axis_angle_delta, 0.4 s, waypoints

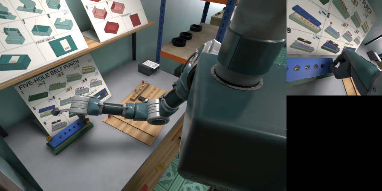R 580 -197 67, 1 0 -100, 57 -82 0, 0, tips 23 49 117, 18 53 122, 7 45 63, -10 43 56, -22 42 51. Base. Camera 141 264 736, 20 -73 -66, -96 -29 3

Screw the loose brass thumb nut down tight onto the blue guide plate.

position: -0.3 0.2 0.2; thumb: -0.4 1.2 -0.5; index: 0.4 -2.4 -1.1; middle: 0.0 0.0 0.0; ring: 0.0 -0.1 0.0; little: 0.1 -0.1 0.0
base: 0.0 0.0 0.0
